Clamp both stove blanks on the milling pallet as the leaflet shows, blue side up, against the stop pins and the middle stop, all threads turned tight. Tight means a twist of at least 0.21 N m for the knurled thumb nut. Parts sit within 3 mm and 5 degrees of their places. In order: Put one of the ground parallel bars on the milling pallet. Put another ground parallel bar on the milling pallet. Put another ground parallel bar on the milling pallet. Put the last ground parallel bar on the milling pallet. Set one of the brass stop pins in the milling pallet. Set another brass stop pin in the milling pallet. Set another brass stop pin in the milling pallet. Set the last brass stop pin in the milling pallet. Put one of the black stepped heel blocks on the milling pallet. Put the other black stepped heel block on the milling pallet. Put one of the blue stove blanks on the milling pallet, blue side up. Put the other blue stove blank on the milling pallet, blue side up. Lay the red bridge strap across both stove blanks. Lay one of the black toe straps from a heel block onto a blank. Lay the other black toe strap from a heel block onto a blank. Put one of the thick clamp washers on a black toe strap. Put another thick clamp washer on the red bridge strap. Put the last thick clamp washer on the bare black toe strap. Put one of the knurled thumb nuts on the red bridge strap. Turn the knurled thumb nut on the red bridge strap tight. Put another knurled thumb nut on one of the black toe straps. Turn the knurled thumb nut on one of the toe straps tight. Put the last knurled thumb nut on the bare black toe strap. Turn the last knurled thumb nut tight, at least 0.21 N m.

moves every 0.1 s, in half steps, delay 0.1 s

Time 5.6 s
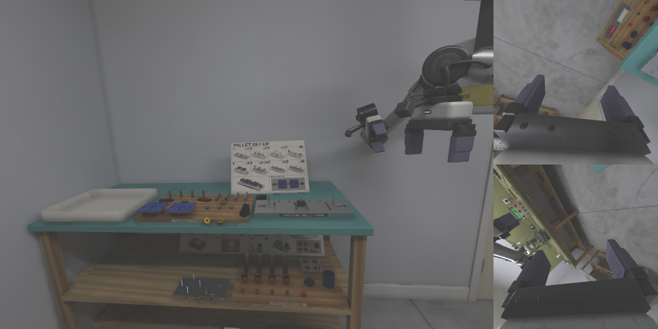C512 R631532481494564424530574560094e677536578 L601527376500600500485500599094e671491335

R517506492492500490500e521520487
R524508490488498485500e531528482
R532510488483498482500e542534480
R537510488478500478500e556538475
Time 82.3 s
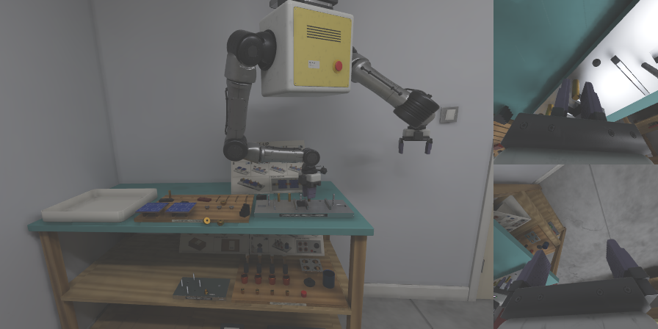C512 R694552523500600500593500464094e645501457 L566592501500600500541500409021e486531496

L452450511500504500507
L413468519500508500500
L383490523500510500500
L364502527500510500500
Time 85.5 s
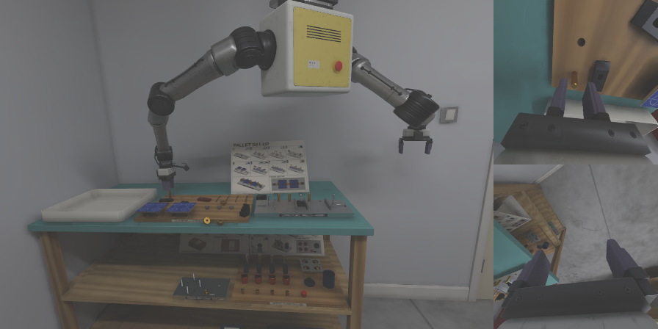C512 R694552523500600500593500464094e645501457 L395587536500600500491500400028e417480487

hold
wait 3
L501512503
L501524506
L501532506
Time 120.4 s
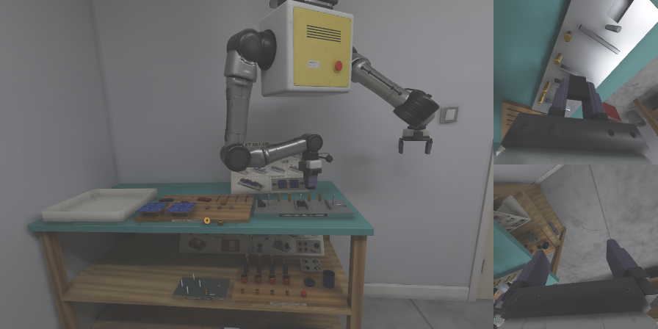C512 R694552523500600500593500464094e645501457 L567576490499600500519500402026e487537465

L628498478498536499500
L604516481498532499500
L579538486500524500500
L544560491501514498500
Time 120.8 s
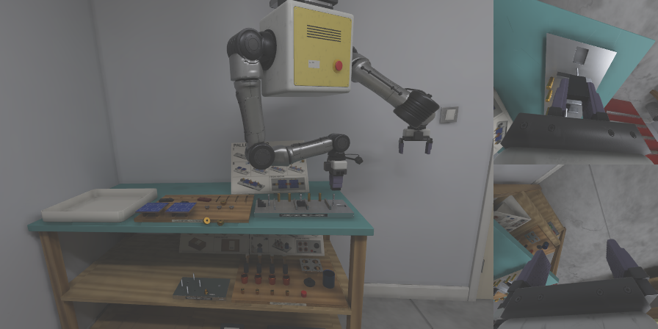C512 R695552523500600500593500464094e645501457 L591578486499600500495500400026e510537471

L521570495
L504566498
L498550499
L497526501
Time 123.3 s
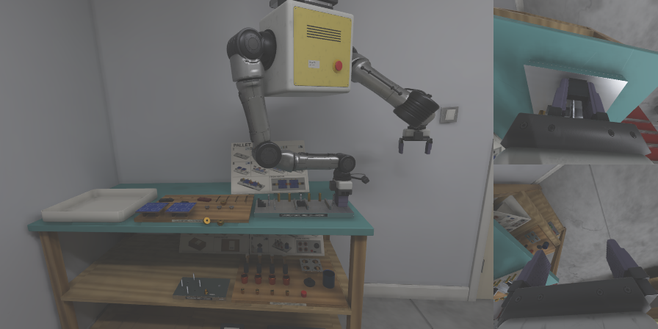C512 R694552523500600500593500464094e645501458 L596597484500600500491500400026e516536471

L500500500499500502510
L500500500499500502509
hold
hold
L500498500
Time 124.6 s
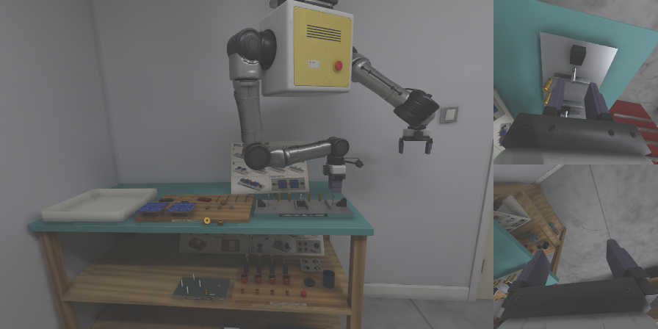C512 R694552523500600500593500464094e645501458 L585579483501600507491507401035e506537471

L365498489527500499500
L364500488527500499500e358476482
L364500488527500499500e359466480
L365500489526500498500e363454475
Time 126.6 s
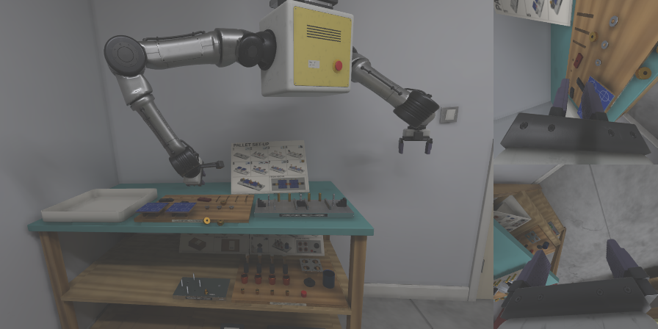C512 R694552523500600500593500464094e645501458 L448559472508554584494584446024e417459423

L378474488526500498500
L394478489523500498500
L430486494516500498500
L463492497
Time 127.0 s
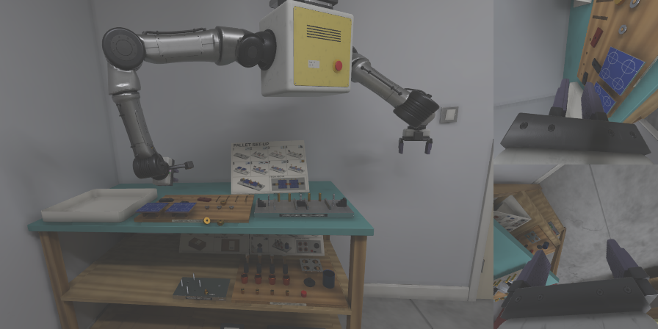C512 R694552523500600500593500464094e645501458 L424554469509540591496592461024e417454421

L487496501
hold
hold
hold
hold
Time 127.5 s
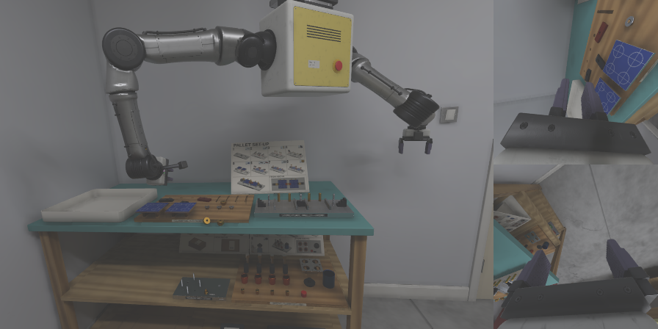C512 R694552523500600500593500464094e645501458 L421553469509538592496593462024e417454422

L500502500
R500508500e500508500 L500510500e499510502
R500522500e500524500 L500522500e499524502
R500540500e500540500 L500538500e499540502
R500552500e499548502 L500550500e499552502
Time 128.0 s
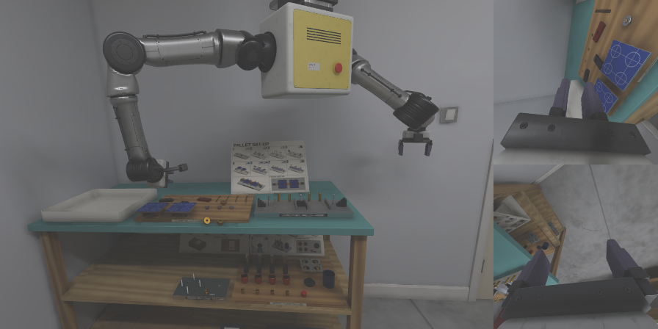C512 R694555523500600500593500464094e645503458 L421556469509538592496593462024e417456422

R500556500e499548502 L501556498e498558506
R500550500e499546502 L500550500e499552504
R500546500e500544500 L499546502e499546502
R500542500e500544500 L500544500e501544498
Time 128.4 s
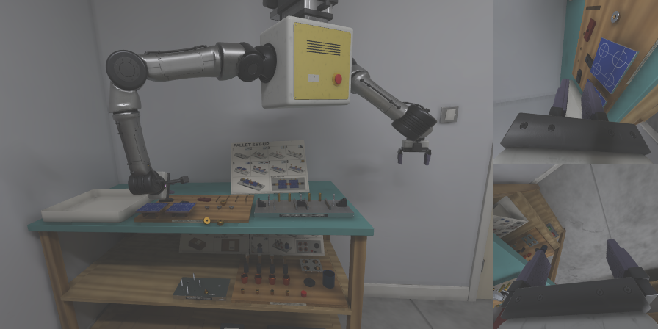C512 R694566523500600500593500464094e645512458 L421567469509538592496593462024e417467423

R500544500e500544500 L501544498e500546500
R500540500e500542500 L500540500e501540498
R500538500e501540498 L500536500e501538498
R500526500e502536497 L501528498e503528492
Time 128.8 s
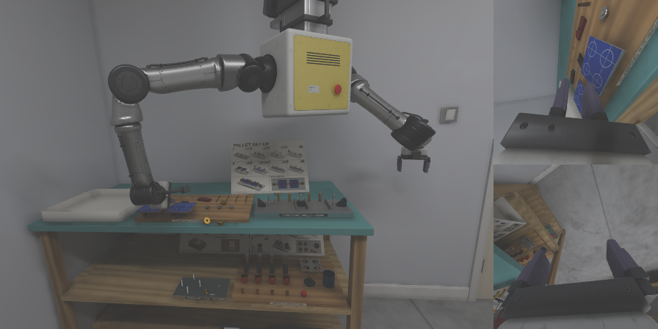C512 R694574523500600500593500464094e645521458 L421576469509538592496593462024e417476423

R500512500
hold
hold
hold
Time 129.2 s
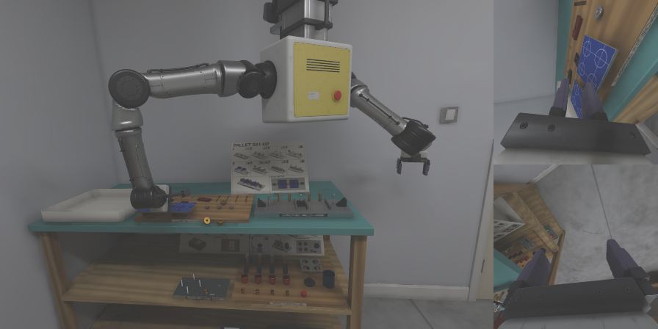C512 R694577523500600500593500464094e645526458 L421578469509538592496592462024e417479422

hold
L502512497510500499500
L506524494518500498500
L510538492527500496500
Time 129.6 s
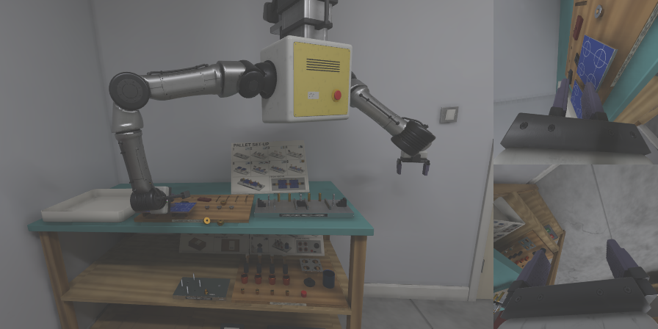C512 R694577523500600500593500464094e645526458 L421580468509534594496594466024e417480422

L509542489531500497500
L509544489533500498500
L510538492531498497500
L509528504521498497500
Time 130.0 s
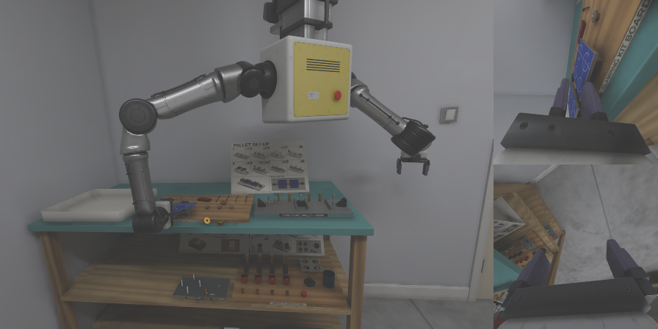C512 R694577523500600500593500464094e645526458 L423588466510513599498599487024e418498430

L504516515510500499500
L502506523504500501500
L502504523
L503502524
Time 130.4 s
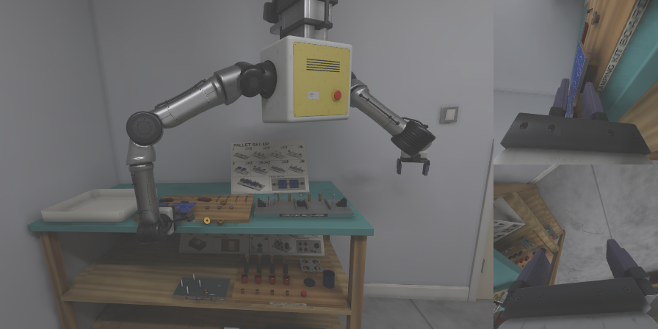C512 R694577523500600500593500464094e645526458 L424591469510505599499600495024e421507433

L502502526
L500500524
L503502521
L501500513
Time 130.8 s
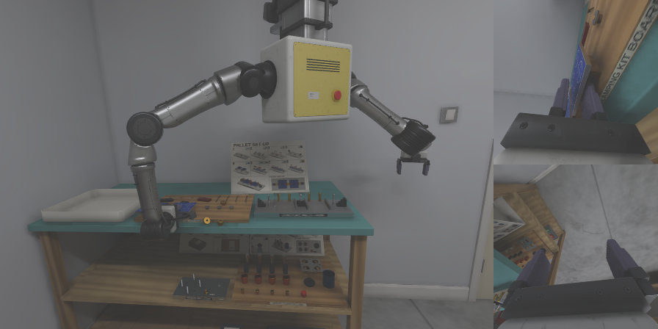C512 R694577523500600500593500464094e645526458 L425591474509505599499600495024e420507434

hold
L500500500
L500500500500500500476
hold
L500500500
hold
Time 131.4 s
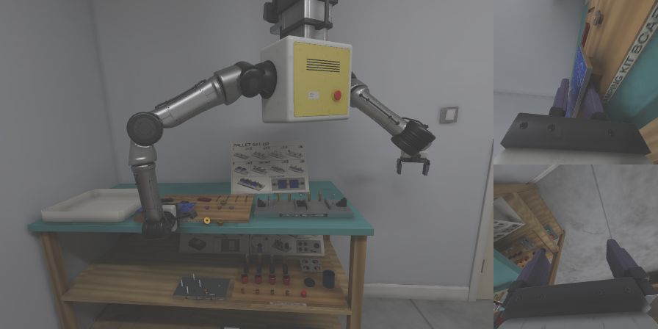C512 R694577523500600500593500464094e645526458 L425591475509505599499600495024e420507435

hold
hold
hold
hold
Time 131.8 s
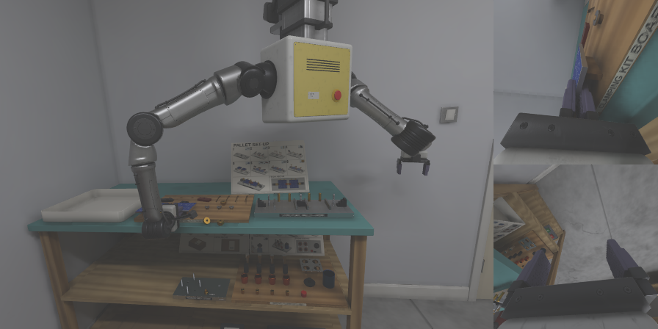C512 R694577523500600500593500464094e645526458 L425591475509505599499600495006e420507435

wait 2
L500480500
L504458501
L528442502
L558442503e488450482
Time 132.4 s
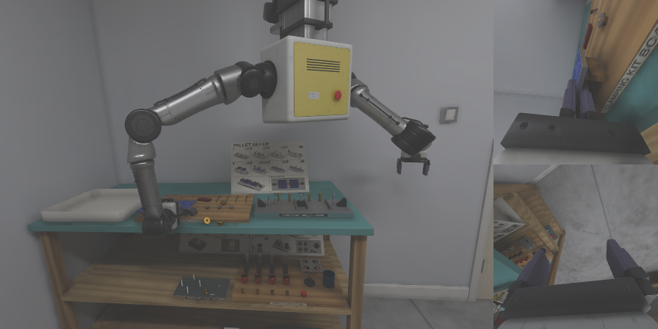C512 R694577523500600500593500464094e645526458 L426587475509506599499600494006e419503433

L588460506
L604482507
L614496507
L615500508
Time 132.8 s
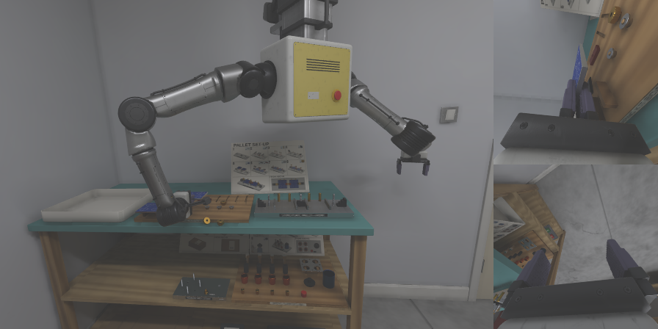C512 R694577523500600500593500464094e645526458 L441579476509506599499600494006e418497430

L613500508500500500500
L613498508
L614498507
L611498507e523558516
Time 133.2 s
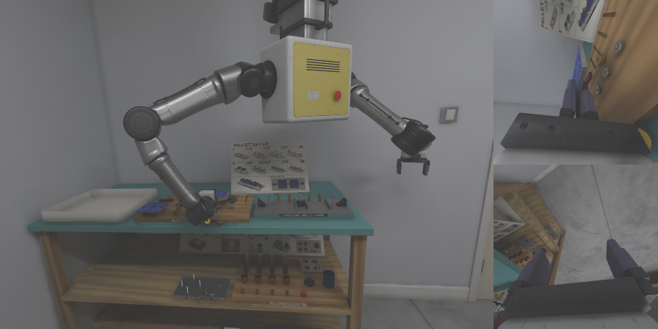C512 R694577523500600500593500464094e645526458 L465579478509506599499600494006e420505431

L613498508e528564519
R500500500 L613498508e535568516
L614498507e543570512
L612498505e548570511
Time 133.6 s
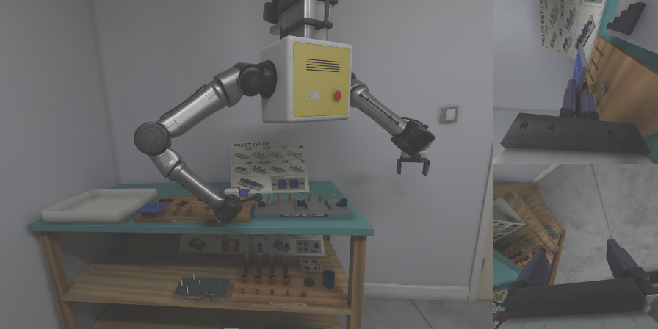C512 R694577523500600500593500464094e645526458 L488579479509506599499600494006e426518434

L613498508e555572511
L613500508e563572511
L613500508e568570510
L611500507e574566509
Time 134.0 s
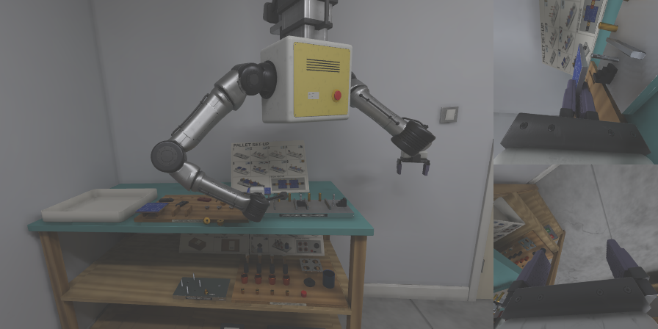C512 R694577523500600500593500464094e645526458 L511579481509506599499600494006e437533436

L604508507e577562508
L588518506e572552507
L555530504e552536509
L523534501
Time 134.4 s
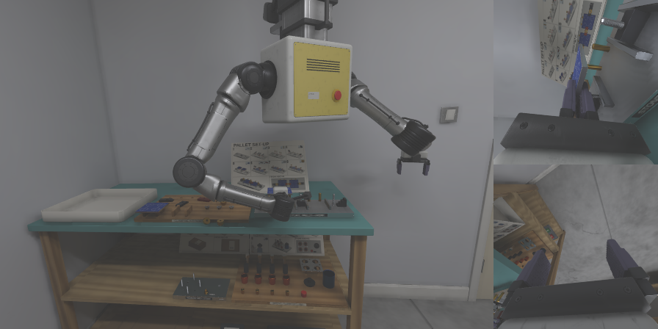C512 R694577523500600500593500464094e645526458 L532581482509506599499600494006e453545438

L502526501
hold
hold
hold
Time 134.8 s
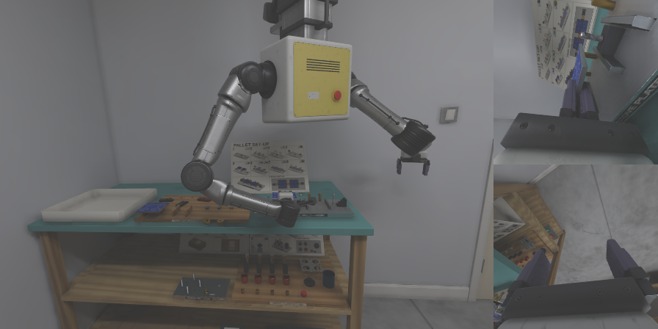C512 R694577523500600500593500464094e645526458 L535586482509506599499600494006e457548439

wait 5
L501500498
L504502498
L504504498
L503506499
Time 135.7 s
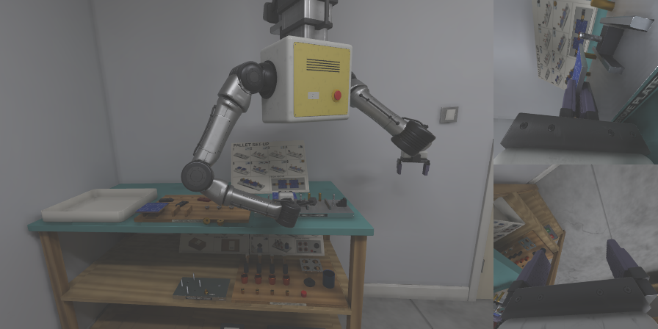C512 R694577523500600500593500464094e645526458 L535586482509506599499600494006e457548439

L501508498
L501510498
L500510500
L500510500
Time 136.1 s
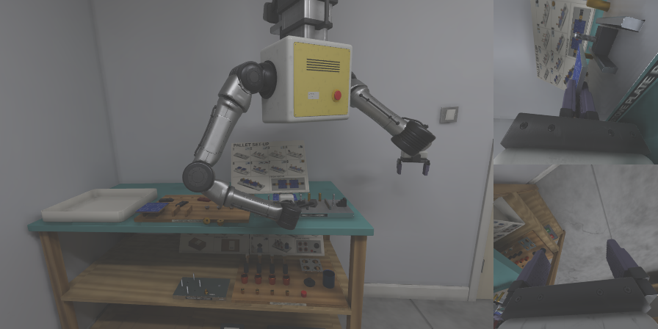C512 R694577523500600500593500464094e645526458 L535588482509506599499600494006e458549439

L500510500
L500510500
L500510500
L500510500
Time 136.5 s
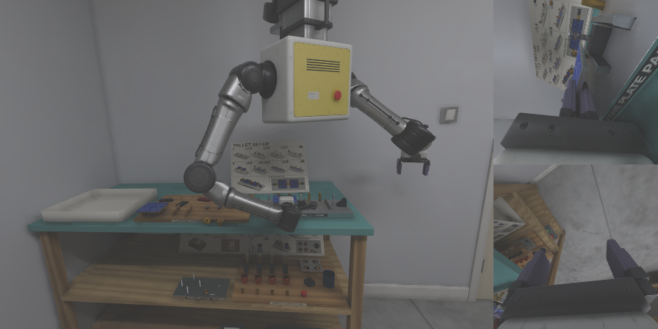C512 R694577523500600500593500464094e645526458 L535590482509506599499600494006e459549439

hold
L502504501
L503500502
L505500503
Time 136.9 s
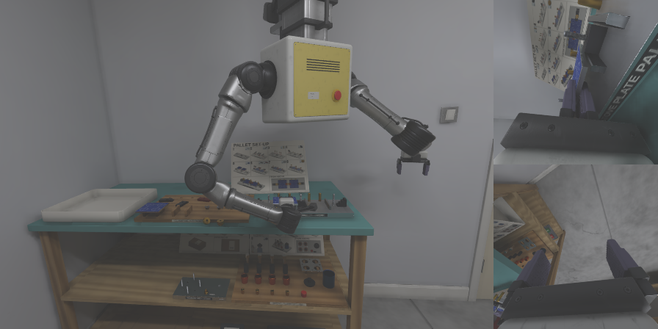C512 R694577523500600500593500464094e645526458 L536591482509506599499600494006e460550439

hold
L503500502
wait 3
L505500503
hold
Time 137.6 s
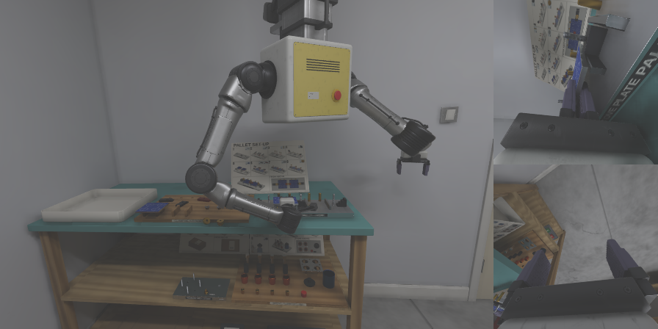C512 R694577523500600500593500464094e645526458 L536591482509506599499600494006e460550439

hold
L506498502
hold
L502500501
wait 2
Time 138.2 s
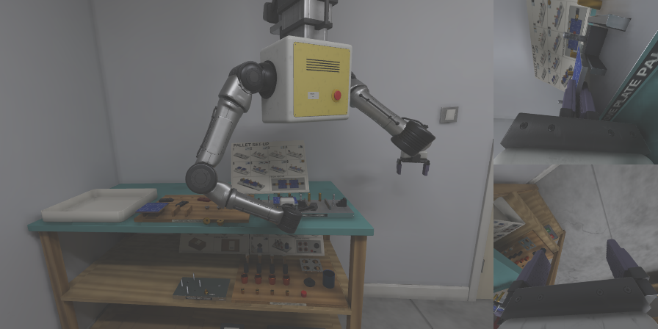C512 R694577523500600500593500464094e645526458 L536591483509506599499600494006e460550439

hold
L500500500
hold
hold
hold
L500500500500500500515
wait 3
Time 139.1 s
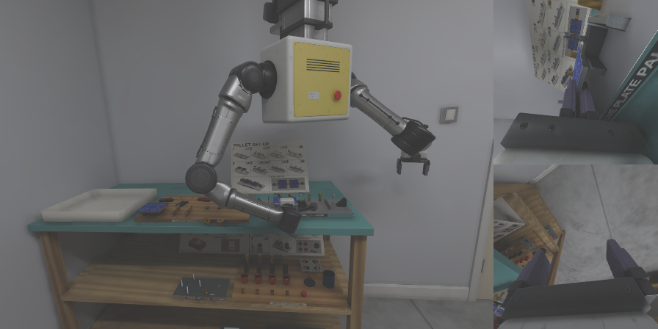C512 R694577523500600500593500464094e645526458 L536591483509506599499600495006e460550440

hold
hold
hold
L501500488
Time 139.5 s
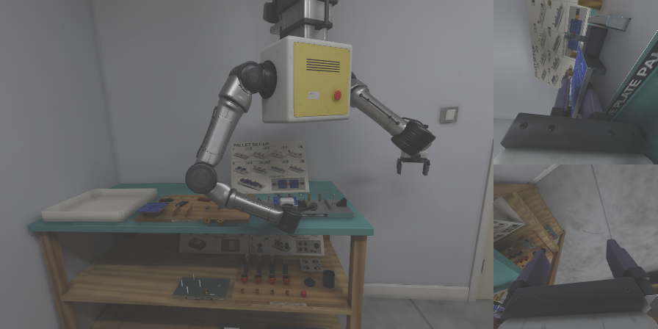C512 R694577523500600500593500464094e645526458 L536591483509506599499600494021e460550440

L502500468498500499500
L500498447
L497496436
L494476445
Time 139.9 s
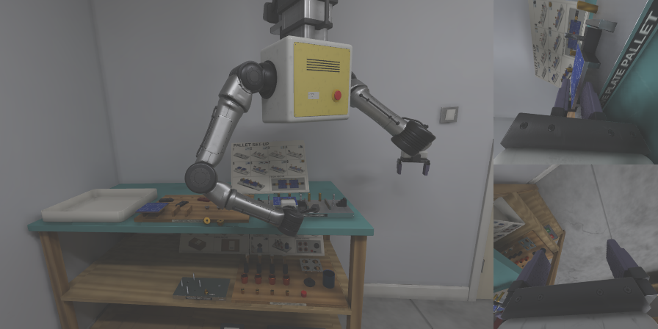C512 R694577523500600500593500464094e645526458 L536591475509506599500600494021e460549437

L496444463
L480418484e456468483
L450410495497500501503e430450486
L411432503494500501500e409432492
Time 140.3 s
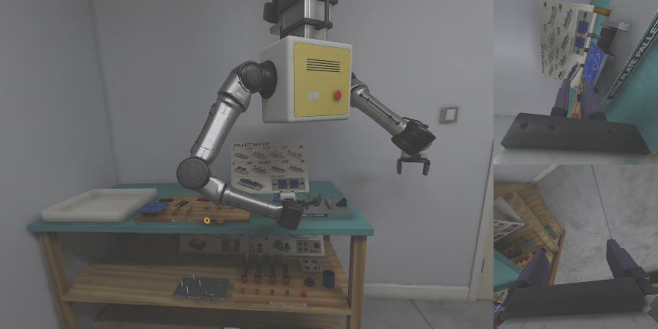C512 R695577523500600500593500464094e645526458 L533579468509507599500600493021e456545431

L384468504494500501500
L369494506494500501500
L364502505493500500500
L362504504492500502500
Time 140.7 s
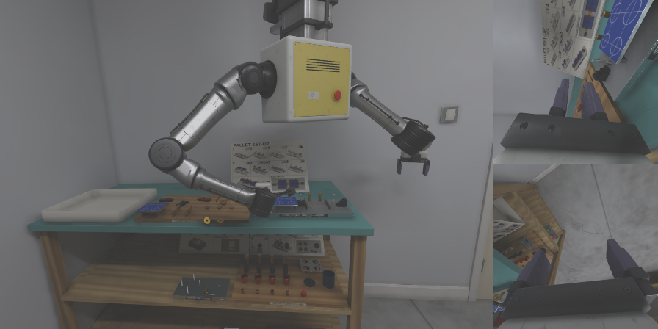C512 R694577523500600500593500464094e645526458 L510573469509512599499599488024e437529430

L362504504492500502500
L364504502492500502500e444400494
L366504502491500499500
L365504503491500499500
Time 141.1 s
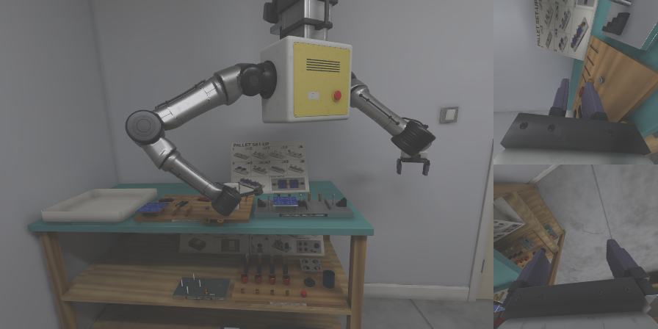C512 R694577523500600500593500464094e645526458 L482574470510518598498598482024e423508428

L365502503492500502500
L365504503492500502500
L364504505492498502500
L365504503490498501500
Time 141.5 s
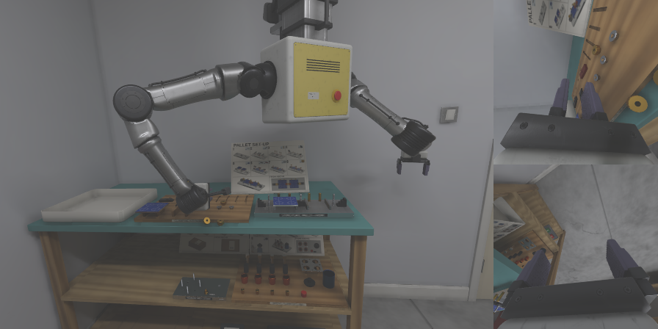C512 R694577523500600500593500464094e645526458 L454575471510524597498597476024e418490424

L365504503490500501500
L365504503492500502500
L365504503492500502500
L365502503490500501500
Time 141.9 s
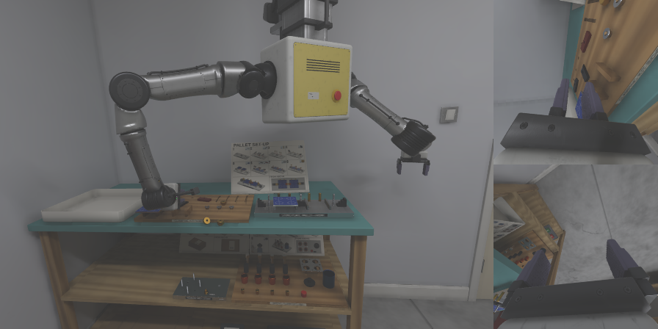C512 R694577523500600500593500464094e645526458 L426575472510530595498595470024e417480422

L365502503490498501500
L372504503492498502500
L384504504493500500500
L411512503494500501500
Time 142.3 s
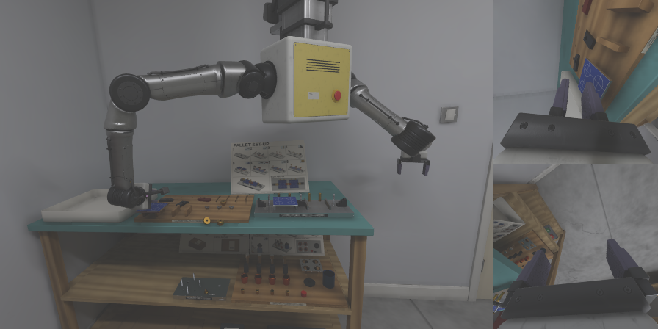C512 R694577523500600500593500464094e645526458 L399576473510536593497593464024e417480423

L448522501
L483526500
L499516502
hold
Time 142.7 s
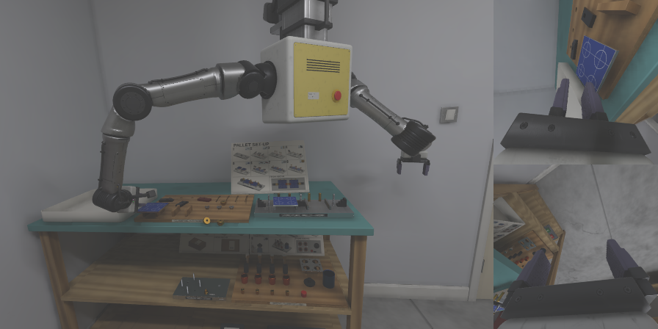C512 R695577523500600500593500464094e645526458 L389579473510537592497593463024e416486427

hold
hold
hold
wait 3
L503514495510500499500e498526521
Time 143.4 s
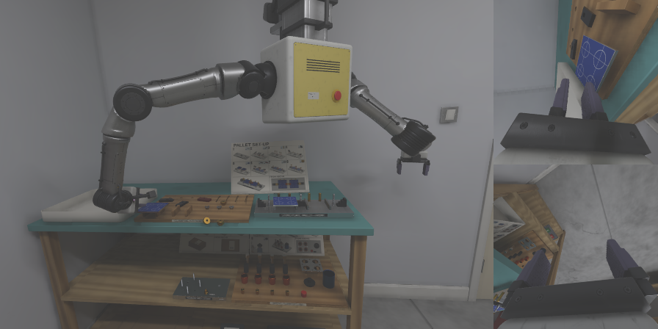C512 R694577523500600500593500464094e645526457 L389580473509538592497593463024e416486427

L506528487521500497500
L510540485533500498500
L512544482537498496500
L512540489534498496500
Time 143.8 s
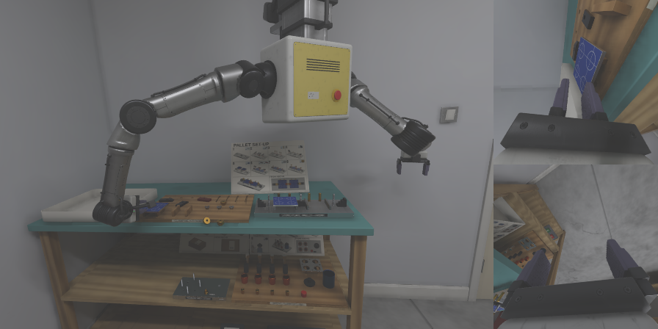C512 R694577523500600500593500464094e645526458 L391585470510522597498598478024e417497433

L512530501527498499500
L507518514516500501500
L504508522
L501502527
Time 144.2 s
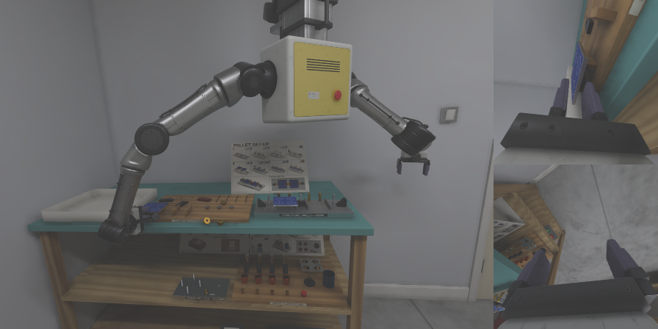C512 R695577523500600500593500464094e645526458 L393591471510506599499600494024e423515438

L501500527
L503502528
L502500526
L502502516
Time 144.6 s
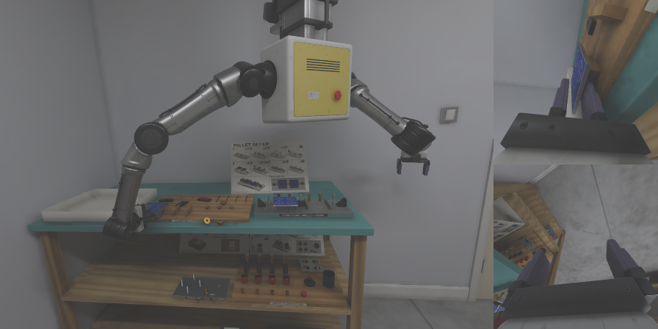C512 R694577523500600500593500464094e645526458 L393591477510506599499600494024e422514439

L499500504
hold
L500500500500500500476
hold
L500500500
